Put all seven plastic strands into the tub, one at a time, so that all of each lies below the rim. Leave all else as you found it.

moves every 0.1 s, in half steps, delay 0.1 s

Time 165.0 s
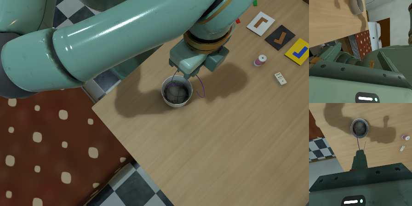C574 R516596297500600500572500569000e446554282 L532620407443543429438421502110e535591512

hold
hold
hold
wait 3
R500508512
R503516523
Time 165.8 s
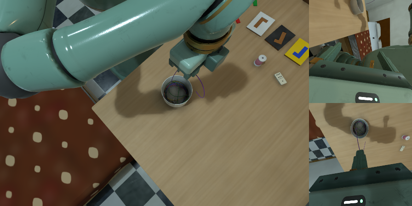C574 R516596297500600500572500569000e446555282 L532620407443543429438421502110e535591512

R503520527
R503520524
R497532517
R492542510
R472538514
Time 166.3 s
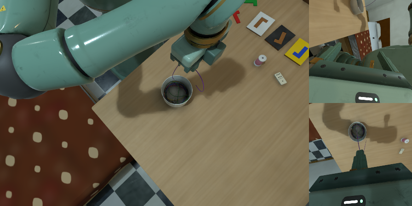C574 R516603302500600500572500569000e447556282 L532620407443543429438421502110e535591512

R452526524
R441520529
R442524527
R459546507500486500500
R479566484500466500500
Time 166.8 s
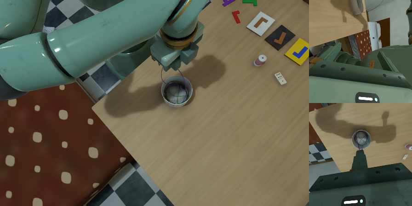C574 R505610308500600499572500569000e437557282 L532620407443543429438421502110e535591512

R486566451502432501500
R489554425500402500500
R501544416498388499500
R518540423498384499500
R553532450498382499500
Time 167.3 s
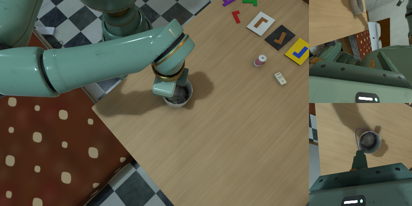C574 R502625295500600500515500599000e431558283 L532620407444543429438421502110e535591512

R581524481498382499500e583512491
R592520519498384499500
R586516543498384499500
R567518569498382499500
R547518584498384499500
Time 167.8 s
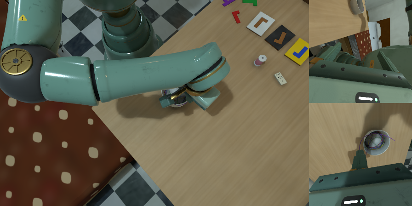C574 R521633294499600500416499554000e453562283 L532620407444543429438421502110e535591512

R521518594499384497500
R494520593501384498500
R465528579500384500500
R448536556500384500500e485510498
R439550514500384500500e462508495
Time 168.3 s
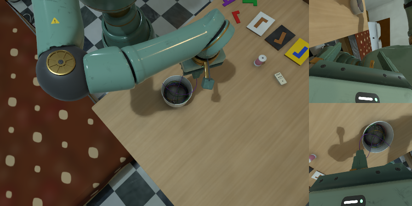C574 R521639315500600499411500454000e458566284 L532620407443543429438421502110e535591512

R441564479500386500500e453508494
R454578468500390500500
R469580469500400500500
R471564470500420500500
R468542471500442500500
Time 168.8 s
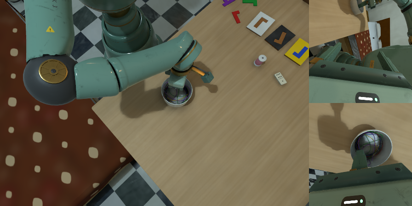C574 R510658311500600500488500401000e451570283 L532620407444543429438421502110e535591512

R477518480501468498500
hold
R498500499
hold
R500500500500500500518
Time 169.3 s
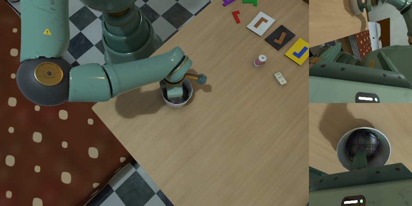C574 R506662308500600500508500400000e448570283 L532620407443543429438421502110e535591512

R500498500
hold
hold
R499494502
R499468502
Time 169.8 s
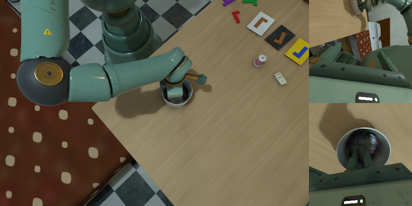C574 R506662308500600500508500400018e448570283 L532620407443543429438421502110e535591512

R500436500
R500408500
R499394502
R499388502
R500390500
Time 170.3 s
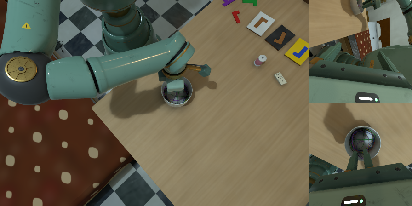C574 R506641308501600500508500400018e441562282 L532620407443543429438421502110e535591512

R500406500
R499428502
R497460501
hold
hold
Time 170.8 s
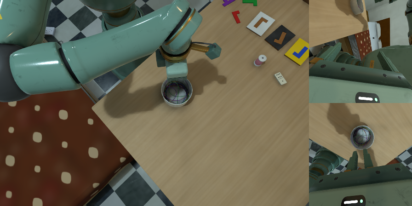C574 R506623308501600500508500400018e438559282 L532620407443543429438421502110e535591512

hold
hold
R490526497499502506482
R480554491499504511500
R471580486498504515500
R469588485500504516500
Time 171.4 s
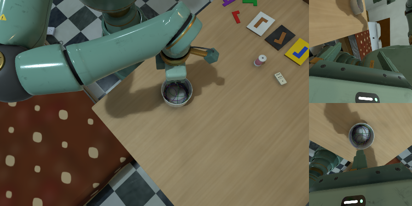C574 R503631306495600499506500400000e440561282 L532620407444543429438421502110e535591512

R475578488498504515500
R485558494499502511500
R492532498499502506500
hold
hold
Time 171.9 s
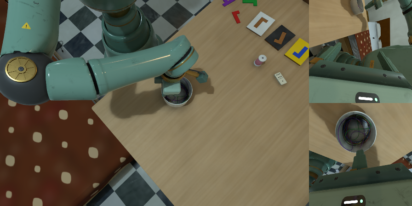C574 R499646305485599500504500400000e443565282 L532620407444543429438421502110e535591512

R500498500
R502498501500502500500
R502494501500514500500
R503488502499528497500
R505482503499540497500
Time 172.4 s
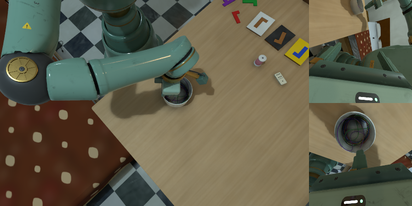C574 R499645305485599501494500400000e443565282 L532620407443543429438421502110e535591512

R508480507499544497500
R511480513499550497500
R512484520499554497500e501490498
R513490526501556498500
R515494531501558498500
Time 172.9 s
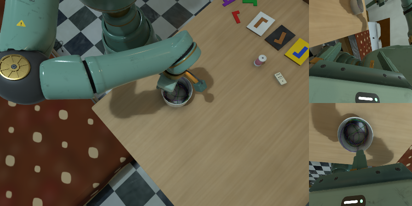C574 R502641308489599506450500413000e443563282 L532620407443543429438421502110e535591512

R511502529502558501500
R510506524502556501500
R508510518502552501500
R507512513502546501500
R503512506503542502500
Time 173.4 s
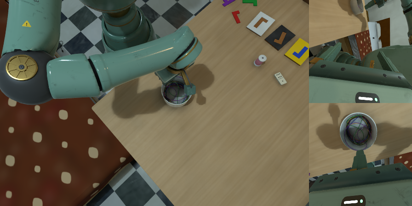C574 R505643314493599512415500447000e445564282 L532620407443543429438421502110e535591512

R501514503503536502500
R499520502502522501500
R500526500
R500530500
R497532501
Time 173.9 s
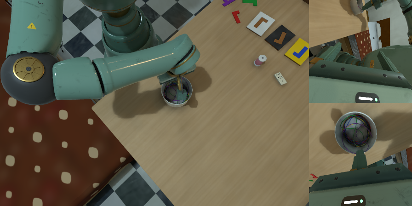C574 R505649315494599515407500462000e446566282 L532620407444543429438421502110e535591512

R497530501
R498530499
R501530498
R501532498
R502530497
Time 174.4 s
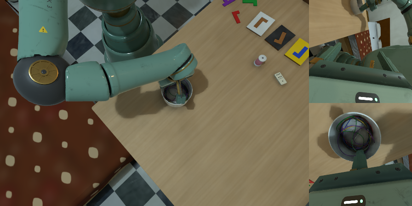C574 R505656314494599515408500462000e448568283 L532620407444543429438421502110e535591512

R501526494498500499500
R505504482491500495500
R512482470483500493500
R515470465480500491500
R514470467482500492500
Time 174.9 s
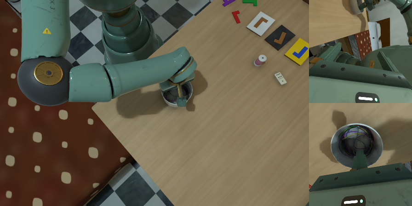C574 R507657309498600505408500462000e448569283 L532620407443543429438421502110e535591512

R508482477487502495500
hold
R500498500500500500500
hold
hold
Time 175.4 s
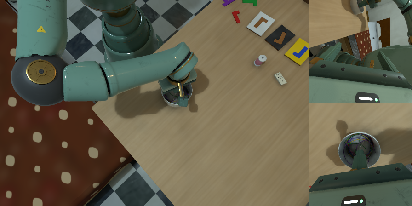C574 R508655306500600500407500462000e447568283 L532620407443543429438421502110e535591512

R498474499
R499446497500500500540
R500422496500500500540
R504410493500500500540
R505404487500500500521
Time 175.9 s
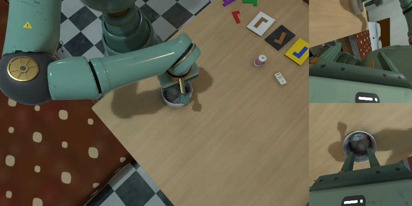C574 R509640305501600500407501462049e443563282 L532620407443543429438421502110e535591512

R507408483
R507424483
R505442487
R502468492
hold
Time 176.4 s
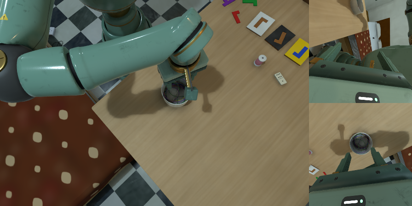C574 R510623301501600500407501462060e440560282 L532620407443543429438421502110e535591512

hold
hold
hold
hold
hold
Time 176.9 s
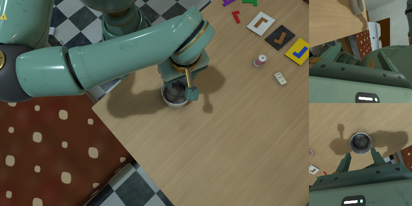C574 R510623301500600500407500462060e440560282 L532620407443543429438421502110e535591512

hold
hold
hold
hold
hold
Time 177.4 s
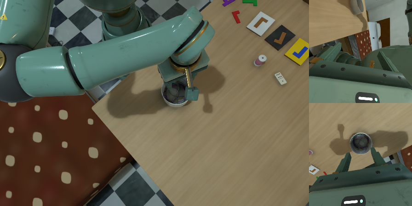C574 R510623301500600500407500462060e440560282 L532620407443543429438421502110e535591512

done
